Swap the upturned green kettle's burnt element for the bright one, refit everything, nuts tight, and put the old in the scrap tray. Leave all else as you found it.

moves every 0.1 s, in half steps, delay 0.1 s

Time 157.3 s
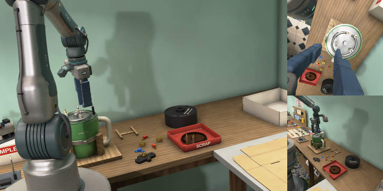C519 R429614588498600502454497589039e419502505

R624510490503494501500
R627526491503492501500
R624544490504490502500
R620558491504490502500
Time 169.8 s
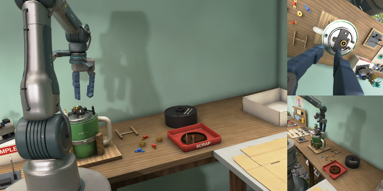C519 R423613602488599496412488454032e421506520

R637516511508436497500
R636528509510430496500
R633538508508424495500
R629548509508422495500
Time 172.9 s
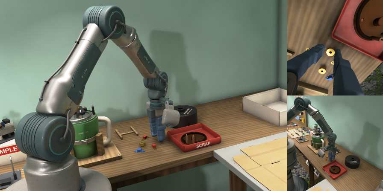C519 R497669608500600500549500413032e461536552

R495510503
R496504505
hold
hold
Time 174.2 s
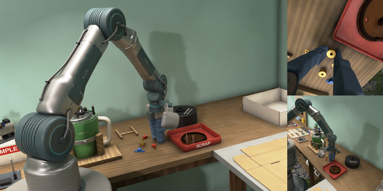C519 R497671609500600500549500413022e461538554

R493452497500498500500
R487436494
R470416490500496500500
R452400483500496500500
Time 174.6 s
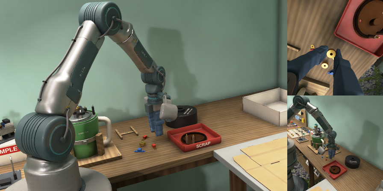C519 R495661608500600500550500413022e458533550

R435394475500494500500
R423398471498494501500
R413406467498494501500
R408412466498492501500
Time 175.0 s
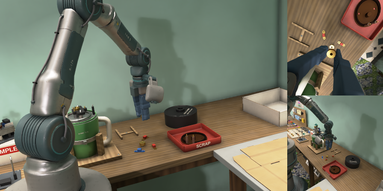C519 R481640604501600500553500415022e446519538

R402416465498492501500
R398420462499492503500
R396428462499492503500
R392432459498492501500
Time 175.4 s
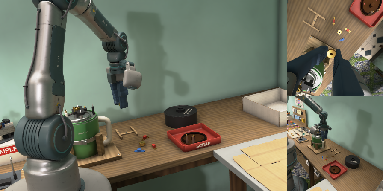C519 R461623596501600500558500419022e432508523

R387440460498492501500
R386448458499492503500
R392466459499494503500
R401486463
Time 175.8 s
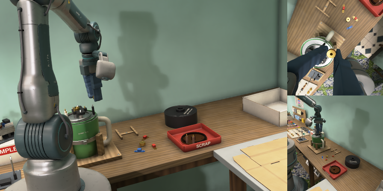C519 R438612588501600500563500422022e422503507

R429512474499498503500
R460530485499498503500
R484532493
R493522497
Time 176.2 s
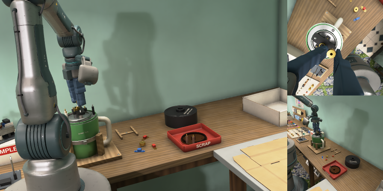C519 R425615583500600500564500423022e419502502

R498510497
hold
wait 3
R502498499
R503498498
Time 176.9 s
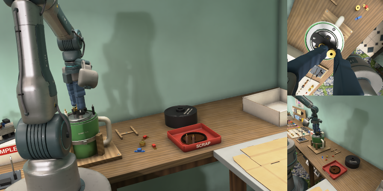C519 R425617583500600500564500423022e419502503

hold
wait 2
R499498498
R499500498
R499504498500498500500
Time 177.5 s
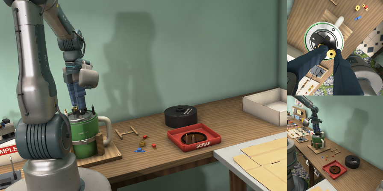C519 R425617583500600500564500423022e419502503

R499506498
R501506497
R501506497
R501506497
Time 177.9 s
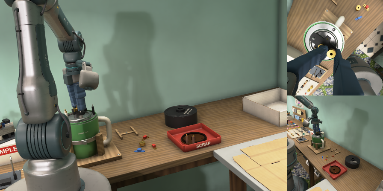C519 R425619583500600500564500424022e419502504

R499506498
R501504497
hold
R501500497
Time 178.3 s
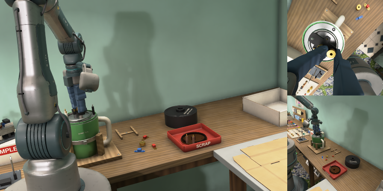C519 R425620583500600500564500424022e419502505

hold
hold
R498500497500520500500
R497500495500544500500
R495500496502564499500
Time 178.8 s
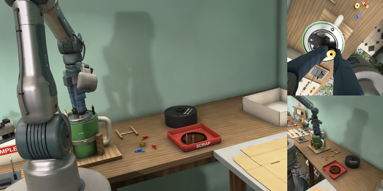C519 R425620583500600500557499418022e419502505

R495500496502576499500
R493500497500582500500
R493500497500584500500
R493500500502584499500
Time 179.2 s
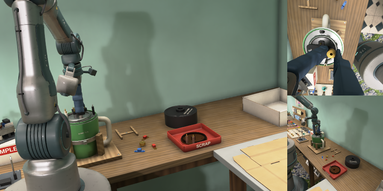C519 R423620583500600500506500400022e418502505

R493500500502584499500
R494500502500584500500
R494500502500578500510
R497500499502550499500
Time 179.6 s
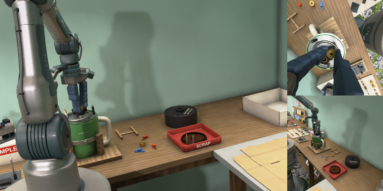C519 R422620583500600499448500415022e418502505

R498500497502520499500
hold
R501496497
R502482499
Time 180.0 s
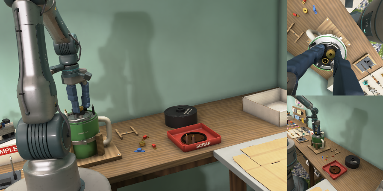C519 R421621583501600500436500424032e418502505

R499468498
R499466498
R500474500500500504500
R496488509499500517500
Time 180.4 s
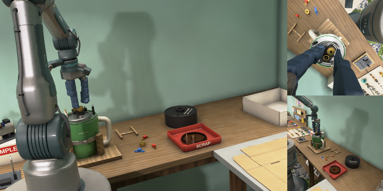C519 R421615583501600500436500423032e418502502

R495498518498500530500
R495506515499500524500
R499510506
R498510497501500502500
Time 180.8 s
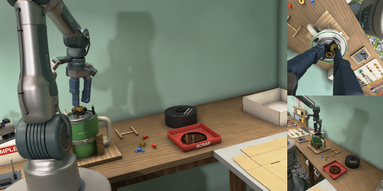C519 R420616586485599499437489423032e420503506

R500508496
hold
hold
R492508498
R482508502
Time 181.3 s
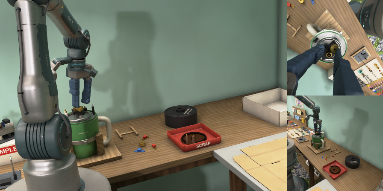C519 R420616586485599499437490423032e420503507

R483508511
R490508518
R504508521
R514508515
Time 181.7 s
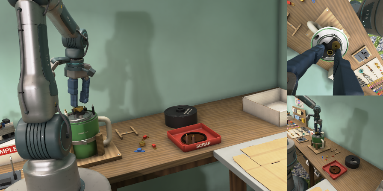C519 R419616589485599499437490423032e420503509

R521508503
R521508492
R516508480
R507508474
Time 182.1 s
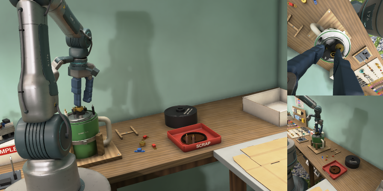C519 R422616590485599499436489424032e421503510

R495508473
R483508477
R475508490
R475508502
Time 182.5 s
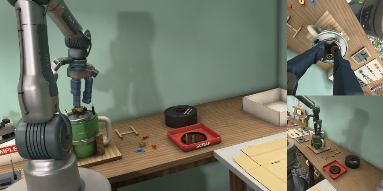C519 R421616586485599499437490423032e420503507

R482510513
R492508521
R505508523
R515508516
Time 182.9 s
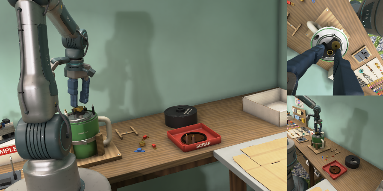C519 R418616589485599499437489423032e420503509

R521508503
R521508492
R516508480
R507508474
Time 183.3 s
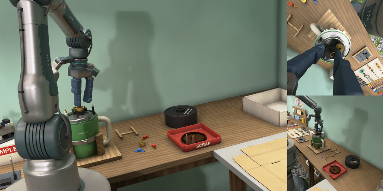C519 R422616590485599499436489424032e421504510

R495508473
R483508477
R475508490
R473508503
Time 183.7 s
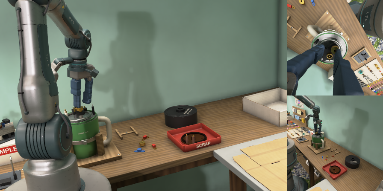C519 R421616586485599499437490423032e420503507

R481510514
R492510521
R506508520
R516508514
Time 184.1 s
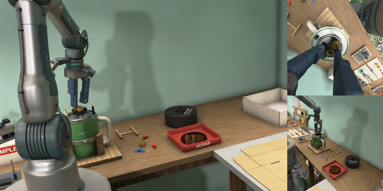C519 R418616589485599499437489423032e420503509

R521508503
R524508492
R516508480
R507508474
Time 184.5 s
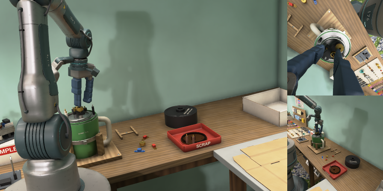C519 R422617589485599499436489424032e421504511

R493508474
R482508478
R475508490
R475510502
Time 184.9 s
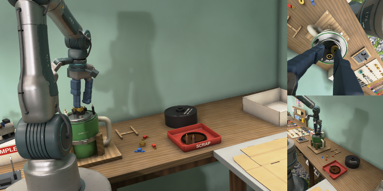C519 R421617586485599499437490423032e420503507

R482510513
R492508521
R505508523
R515508516
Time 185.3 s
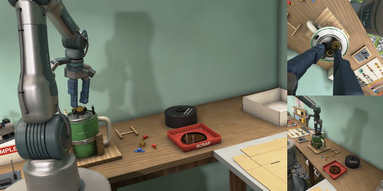C519 R419617589485599499437489423032e420503509

R521508503
R521508492
R516508480
R507508474
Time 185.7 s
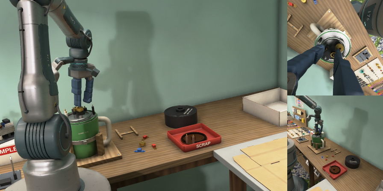C519 R422617590485599499436489424032e421504511

R493508474
R483510480
R485508488
hold
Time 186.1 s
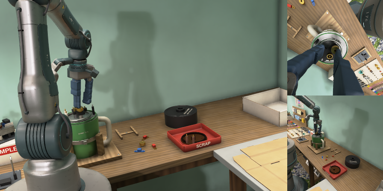C519 R421617586485599499437490423032e420503507

hold
R486508500
R479508504
R481508512
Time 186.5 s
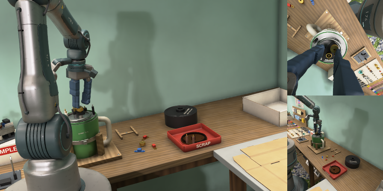C519 R420617586485599499437490423032e420503507

R491510520
R504508521
R515510516
R521508503
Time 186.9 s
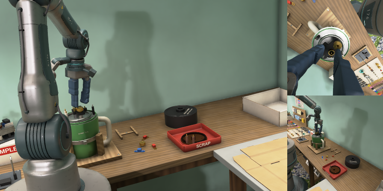C519 R419617590485599498436489424032e420503510

R521508492
R514508482
R506508472
R493508474
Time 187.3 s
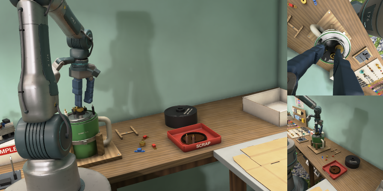C519 R423617589485599499436490423032e421503510

R483508477
R475510490
R473510503
R481508514
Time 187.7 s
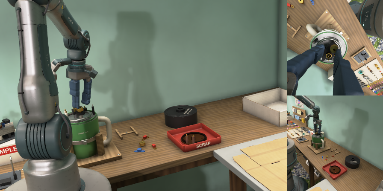C519 R420617586485599499437490423032e420503507

R492510521
R504510521
R515510516
R522510505
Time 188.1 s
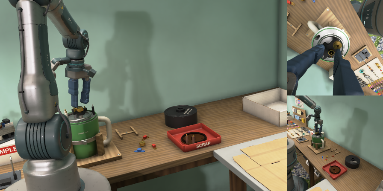C519 R419617590485599498436489424032e420504511

R524510492
R518508479
R508510471
R495510473
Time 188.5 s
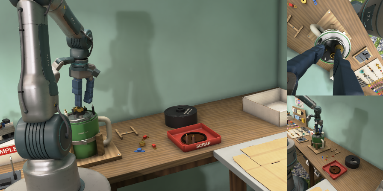C519 R422617589485599499436490423032e421503510

R484508479
R484500486
R493492488499500498500
R505492478501500483500
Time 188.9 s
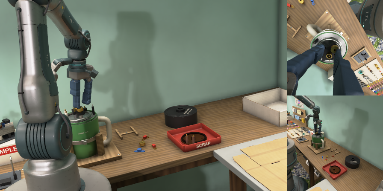C519 R421617586485599499437490423032e420503507

R516494466502500470500
R513496473501500476500
hold
R502500499
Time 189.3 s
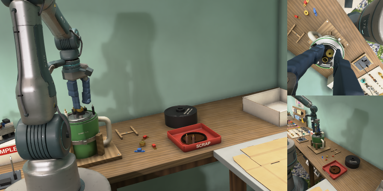C519 R423616581500600500436500423032e418502501

hold
hold
R499506498
R500514500501502502500
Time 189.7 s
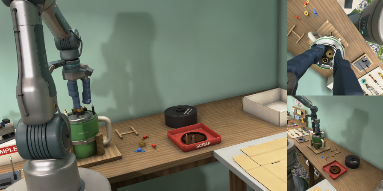C519 R423616581500600500436500423032e418502501

R500518500
R499518498
R500514500
R503510501
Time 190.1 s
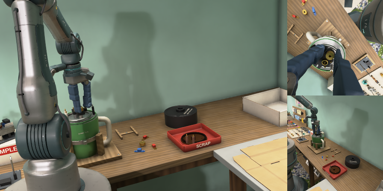C519 R423620582500600500435500424032e418502503

R503504501
hold
R503498501502500499500
R503498501502500499468
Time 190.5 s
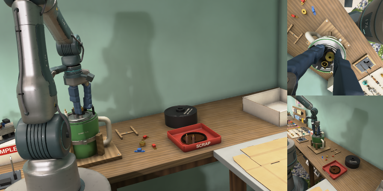C519 R423621582500600500435499424032e418502505

hold
hold
hold
hold
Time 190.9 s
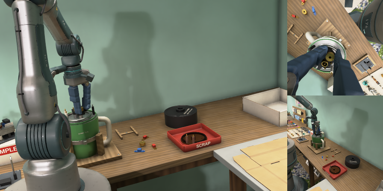C519 R423621582500600500435500424022e418502504

hold
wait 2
R498498501502518499500
R496498500502536499500
R494498502500546500500
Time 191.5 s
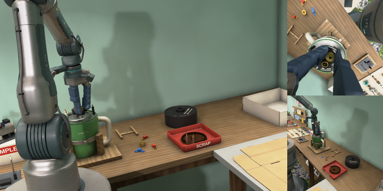C519 R423621582500600500432500427022e418502505

R492498503500546500500
R493498504500546500500
R493498504502544499500
R495498503503530501500
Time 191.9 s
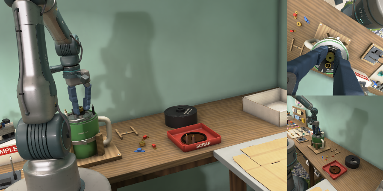C519 R422621582500600499412500452022e418502505

hold
hold
R499498498500500500500
hold
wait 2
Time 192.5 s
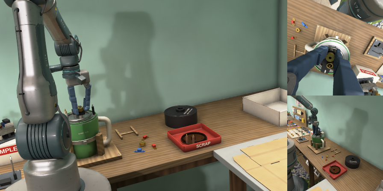C519 R422621582500600500407500463022e418502505

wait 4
R499498498500500500510
hold
R498498501500502500500
R497498502
hold
hold
hold
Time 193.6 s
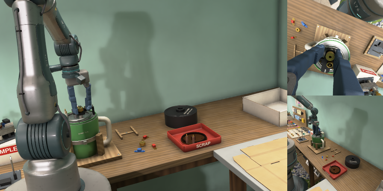C519 R421622583500600500407500464032e418502505

R500486496
R500466496
R513456501502496499500
R537460510502490499500
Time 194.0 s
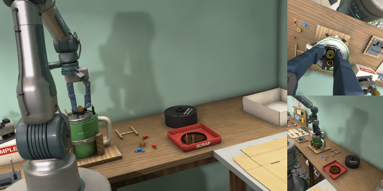C519 R421617582500600500407500464032e418502503

R569472520500478500500
R599482530498464501500
R619498536500450500500
R625516537500440500500
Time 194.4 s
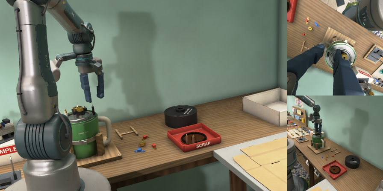C519 R437612588499600500416500446032e420502505

R621538535500432500500
R616558534501428497500
R604578529501426497500
R590596526501424497500
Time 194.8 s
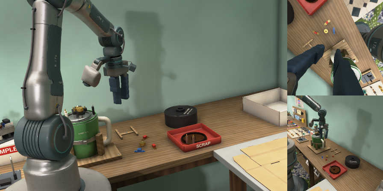C519 R462622595499600500452499412032e430507519

R572612521501428497500
R553622514502434499500
R533620508502444499500
R519610504501456497500
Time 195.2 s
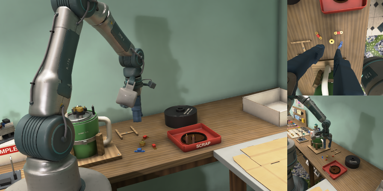C519 R477645600499600499500499400032e443516535

R506588501502470496500
R500564500502482499500
R498540497502492499500
R499526498
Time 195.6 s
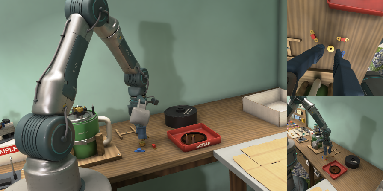C519 R479662600499600500520500402032e449525545

R497514499
hold
hold
hold
hold
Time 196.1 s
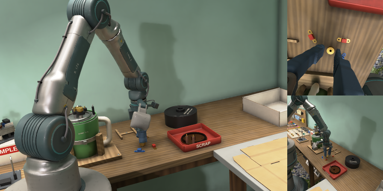C519 R479665601500600500520500402032e450527547

hold
R496496498
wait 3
R497508499
R497518499
